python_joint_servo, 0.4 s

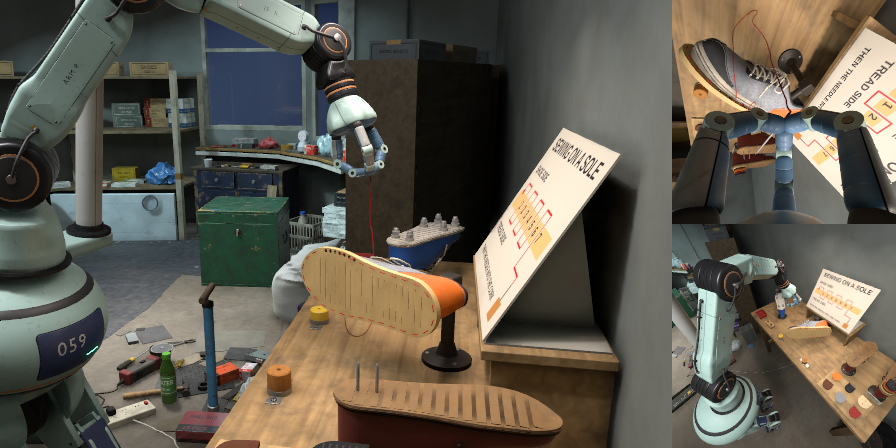R joints -41 23 85 -29 56 51, 499 317 331, 39 -10 -92, 92 7 38, 0, tips 0 -7 132, 7 4 132, -5 3 133. Torso joints 278. Base. Camera 875 -725 505, -38 89 -23, 92 39 0
arm.servo_j([-0.713, 0.401, 1.476, -0.514, 0.971, 0.898])
arm.gripper.move(0.000)
arm.move_thumb(0.000, -0.007, 0.132)
arm.move_index(0.007, 0.004, 0.132)
arm.move_middle(-0.005, 0.003, 0.133)
torso.move(0.278)
base.move(0.000, 0.000, 0.000)

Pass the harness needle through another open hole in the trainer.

arm.servo_j([-0.652, 0.550, 1.473, -0.461, 0.939, 1.243])
arm.gripper.move(0.001)
arm.move_thumb(0.000, -0.004, 0.130)
arm.move_index(0.002, 0.001, 0.129)
arm.move_middle(0.000, 0.000, 0.129)
